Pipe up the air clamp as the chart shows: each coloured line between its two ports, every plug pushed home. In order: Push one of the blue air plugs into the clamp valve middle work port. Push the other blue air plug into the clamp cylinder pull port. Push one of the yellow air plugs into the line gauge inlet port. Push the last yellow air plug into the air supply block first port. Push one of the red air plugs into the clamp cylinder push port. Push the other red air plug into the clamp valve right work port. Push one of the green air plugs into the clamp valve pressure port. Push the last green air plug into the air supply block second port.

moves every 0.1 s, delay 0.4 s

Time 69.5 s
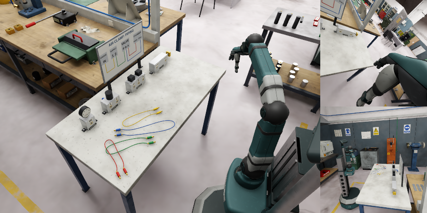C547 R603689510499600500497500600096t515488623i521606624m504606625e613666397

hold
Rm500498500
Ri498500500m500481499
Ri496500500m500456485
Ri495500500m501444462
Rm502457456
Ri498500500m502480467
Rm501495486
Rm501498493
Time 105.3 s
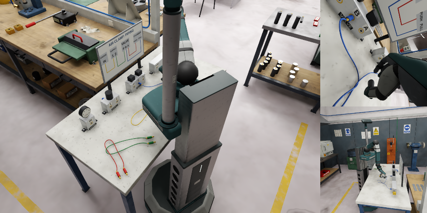C547 R510759564536587533430501572014t518526606i517568608m506544574e513623528

hold
hold
R500500500500500500500 B499500501
B493500509
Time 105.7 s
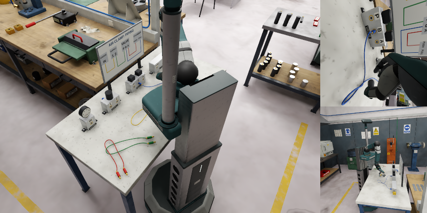C547 R509760557538581544422504562014t518526606i517568608m506544574e511626529

B480500525
R500499498 B466499540
B456499548
R501499498 B451498554
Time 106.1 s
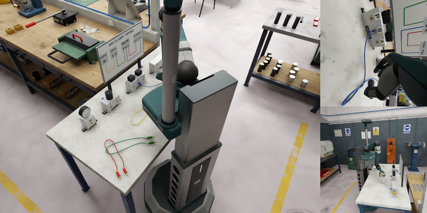C547 R507760556538582544421504561014t518526606i517568608m506544574e510626527

B450498557
R499500500 B454499553
B463500542
B477500527
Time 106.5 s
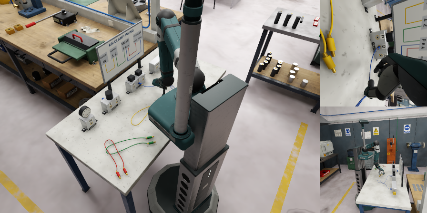C547 R500760536530582549412504548014t518526606i517568608m506544574e507626509

R499502502 B491501510
R499502503
hold
hold
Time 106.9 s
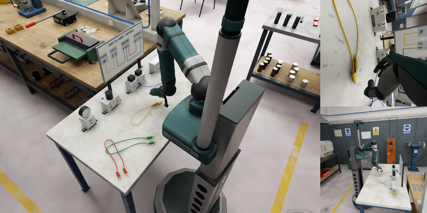C547 R498759517523582553407503536014t518526606i517568608m506544574e508626491

hold
hold
hold
hold
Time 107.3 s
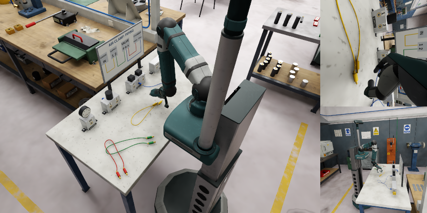C547 R498760518524582553407504536014t518526606i517568608m506544574e508626492

hold
R504509502500501500500 B500500500
R508519504500503500500
R509525505500503500500
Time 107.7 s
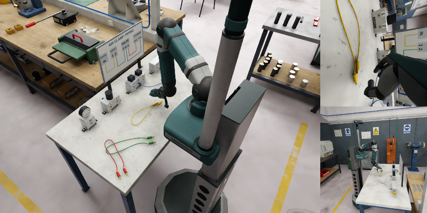C547 R498760518524582553407504536014t518526606i517568608m506544574e508626491

R507526505500503500500
R503524503
R499520502
R497514501500500500500
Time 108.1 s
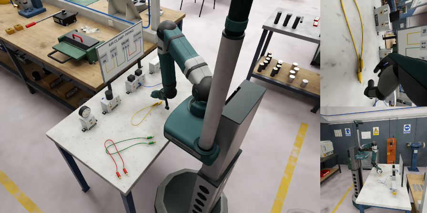C547 R500767519525582552408504538014t518526606i517568608m506544574e509633495

R496509501500499500500
hold
R499501500
hold
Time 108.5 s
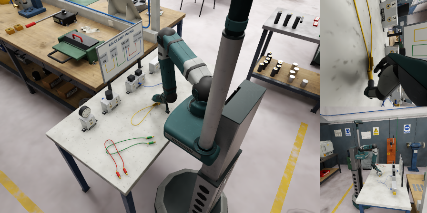C547 R501775520525582551408504540014t518526606i517568608m506544574e508642497

hold
R498503500t500505500i501495500
R498504501
R498503501
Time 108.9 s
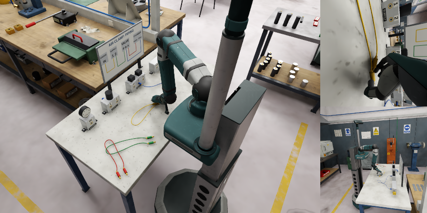C547 R500776520525582552408504539014t518526606i517568607m506544574e508643497

Ri500495500
hold
Rt500498500i500495500
Rt500496500i501495500
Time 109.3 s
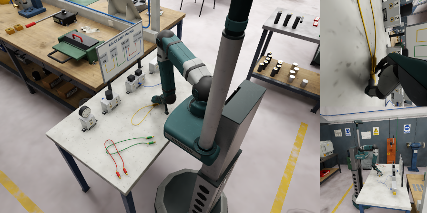C547 R499777521525582552408503539008t518530606i518563607m506544574e507644497

hold
Ri501496500
Ri500496500
Ri500496500
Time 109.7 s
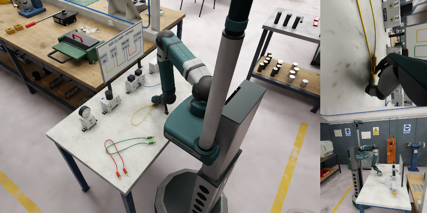C547 R499777521525582552408503539006t517530606i518558607m506544574e507644497

Ri500498500
Rt500508498i501495497m500500499
Rt502516494i503488492m500500497
Rt502522490i504483488
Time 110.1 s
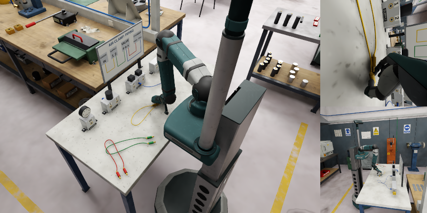C547 R499777520525582552408503539007t517527606i519554608m506544574e507644497

Rt502518490i504484489m500500497
Rt502519488i504482486m500500497
Rm500500497
Rm500500497
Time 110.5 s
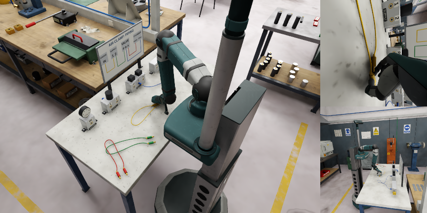C547 R499777520525582552408504539004t518531607i519555608m506544572e507644497

Rm500500497
hold
Rm500500497
hold
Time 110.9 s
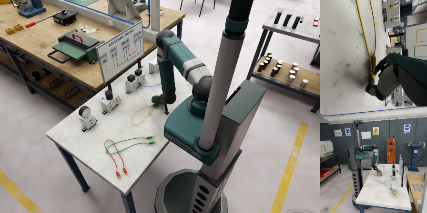C547 R499777520525582552408504539003t518532608i519555608m507544568e507643497

R498493498500499500500
R494480494500497500500m500501498
R483470484500492498500t501515488i504482487
R471467471500486496500t500511491i503486490m500501498
R462471461500481495500t498507493i502490493m500501498
R456478455500477493500t498509492i503488492
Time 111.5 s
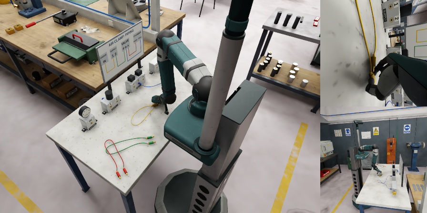C547 R499775520524582552407504538003t519532608i519555608m507544565e507640496

R453484452500474492500t498511491i503486490
R451488451500473491500t499513490i503484489m500500501
R450492450500473491500t499515489i504482487
R449494449501472491500t500517488i504480486
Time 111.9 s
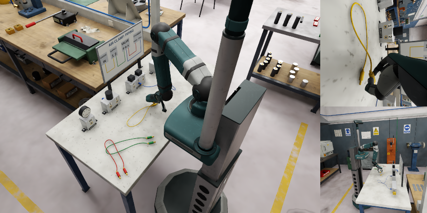C547 R486762507517581557402510517003t520532608i519556608m507545562e496626483

R449495448502472491500
R449496448502473491500
R449497448502474491500
R448498449503475492500
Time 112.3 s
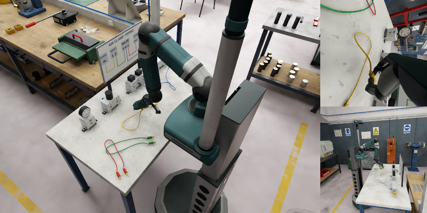C547 R466758487505578562405523479003t519532608i519556608m507546562e485619464

R448499450503476493500
R446499450503478494500
R447501454503481495500
R448503460502484496500
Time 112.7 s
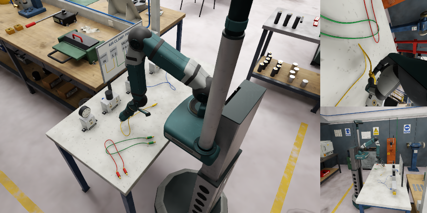C547 R444756467491576564424536446003t519532608i519556608m507546563e478616446

R454505471502489497500
R464507484501494498500
R478506493
hold
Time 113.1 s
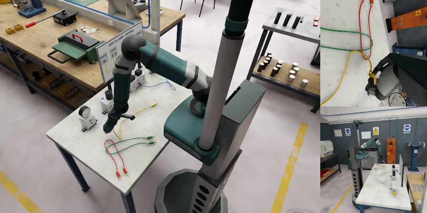C547 R422756449478574563447545428003t519532608i519556608m507546563e473619433

R499500499500500501500t499515488i504482487
Rt498511491i503485490m500500499
Rt497506493i502489493m500500498
Rt497505494i502490494m500500499
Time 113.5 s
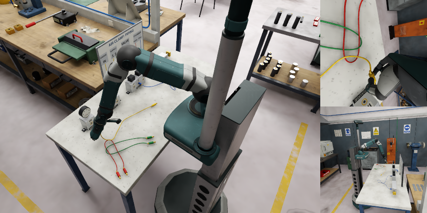C547 R409758443475574562454547425003t519532608i519556608m507546563e470625430

hold
Rm500500501
hold
R500500500
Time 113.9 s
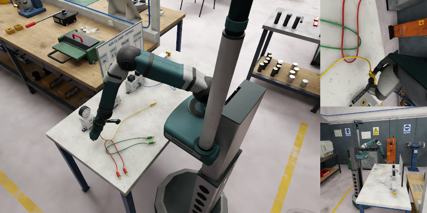C547 R408758443474574562454547425003t518533607i519556608m507546561e470625430

hold
R500501501
R499507511500502499500
R497514523500503497500
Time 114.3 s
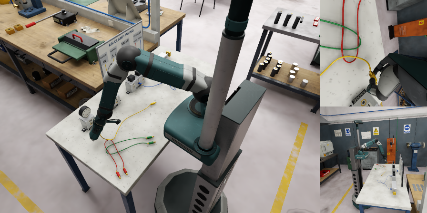C547 R409758443474574562454547425003t516533606i518557609m507546562e470625430

R494519531501504496500
R492520534501503496500
R490515529501503497500t501505495i503487492
R490509522500502498500t501507495i503485491
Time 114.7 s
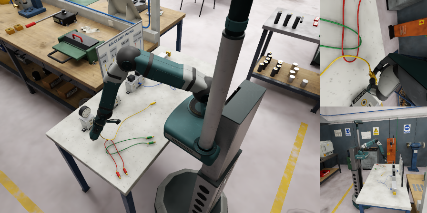C547 R408760446476574562453547425003t516533606i518557609m507546562e469628433

R493503512500501499500
R498501505t501505496i503488493
R500500501500500500500t501504496
R500500500
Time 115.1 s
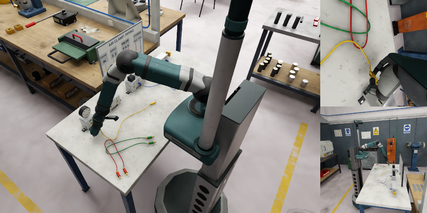C547 R405768459483575564452551428003t516533606i518557609m507546562e467636439

hold
hold
R496499502500499500500
R492499505501499499500
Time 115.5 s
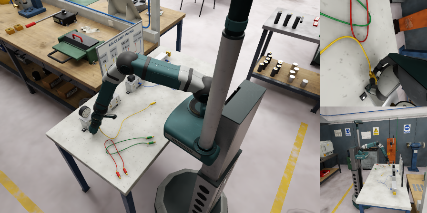C547 R404768461484575564452551429003t517533607i519557609m507546562e467637440

R491499506
R493500505
R493500505501499499500
R493499505501498498500
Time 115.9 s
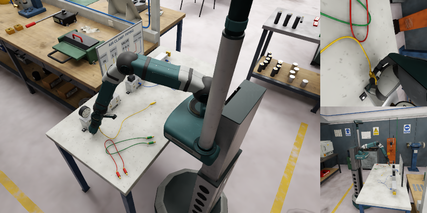C547 R402768461484575564453552428003t517533607i519557609m507546562e467638440

R495499504
hold
R499500501500500500500t500506495i503487492
Rt500509494i503485490
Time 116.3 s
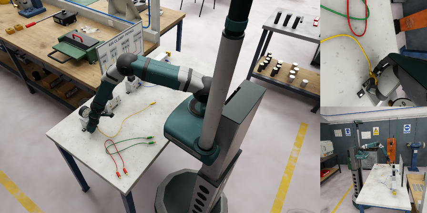C547 R399768464484575565455553428003t517533607i519557609m507546562e467640441

R499499501500499499500t500512492i504482488
R497499502501497497500t500514491i504481486
R494499503501494495500t501516489i505479484
R493499504501493494500
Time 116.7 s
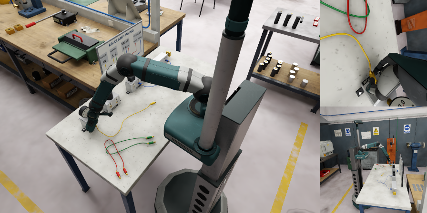C547 R398768464485575565456554428003t518533607i518557609m507546562e466640441

R493500505501494494500
R492499505501495495500t499516489
R492499505501496496500i504480486
R493499505
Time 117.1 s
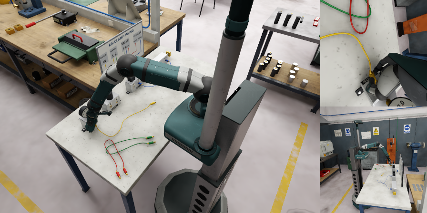C547 R398768465485575565464557426003t519533607i519556608m507546562e466642441

R493499505500499499500
hold
hold
hold
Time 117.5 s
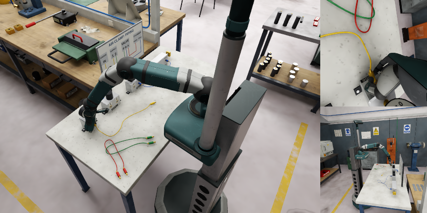C547 R396768465486575564473560424003t522533607i519556607m507546562e466645441

hold
R499499500t498513494i503484490
R502499498t499504498i501494497
R503498498500499500500t500499500i500501500
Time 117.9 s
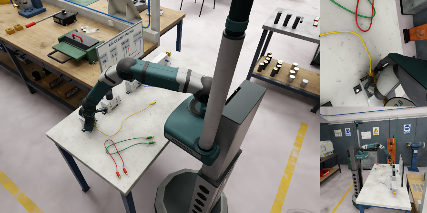C547 R396768466486575564474560424002t522533606i519556608m507546562e466646442

R504496497t500497500i500503500
R511488494500499499500t501495500i500505499
R521479492500498498500t498490501i499512499m500499505
R537475502500496493500t497494501i499511498m500499506
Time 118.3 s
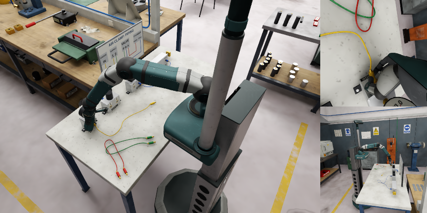C547 R396768466486575564474560424003t522533607i519557608m507546562e466644442

R551477515499495487500t496497499i498508499m500498508
R558484528498494482500t497501499i499501500m500499507
R559491537495493479500
R558495542492493476500m500500504
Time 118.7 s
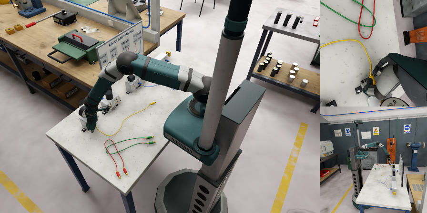C547 R405760464487576564480561424017t520524608i518568608m507545566e468633441

R556498545489493476500
R555500547485493477500
R554502546483495479500
R553503546481498481500
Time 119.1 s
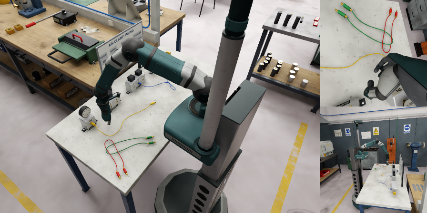C547 R430756478502581559505559419016t518525607i517569607m507543573e474626451

R553505545480500484500
R552508544480502488500
R549512541482504492500
R538516532488506495500
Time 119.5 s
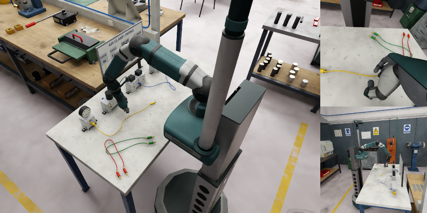C547 R454756497524589539526533409016t517525607i517569607m507543574e480635469

R525519521494506497500
R511513509
R502505501
hold
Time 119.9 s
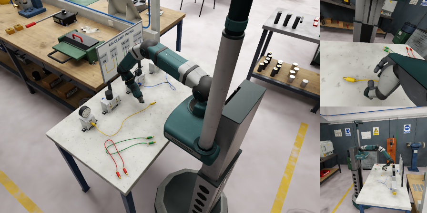C547 R475761514536592514524506403016t517525607i517569607m507543574e490651486

hold
hold
R500500500
R505503500500501500500
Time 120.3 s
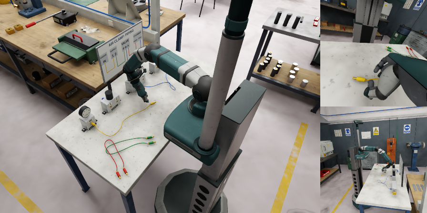C547 R478764517538592512521504402016t517525607i517569607m507543574e492656488

R512509501500502500500
R517515503500503500500
R519518503500504500500
R514520502500503500500
R507519501
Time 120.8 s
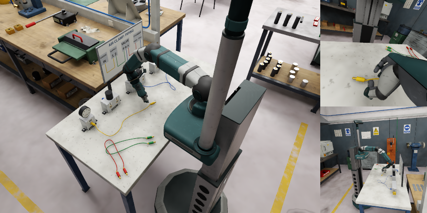C547 R480765516538592512520504402016t517525607i517569607m507543574e493657489

R501516500
R499512499
R500508499
hold
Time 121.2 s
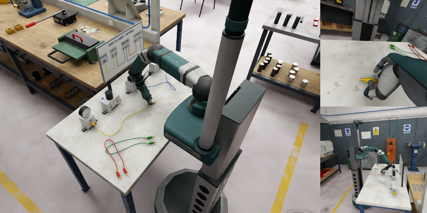C547 R486773518538592509515504401016t517525607i517569607m507543574e496662492

hold
hold
R499501501t500504500i500495500
R499502501
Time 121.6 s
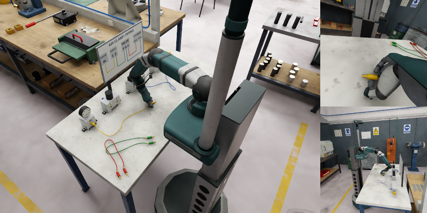C547 R486778517538592509515504401016t517525607i517569607m507543574e496666491

R500502500i501495500
R500501500t500502500i501495500
Rt500502500i500495500
Rt500498500i500495500
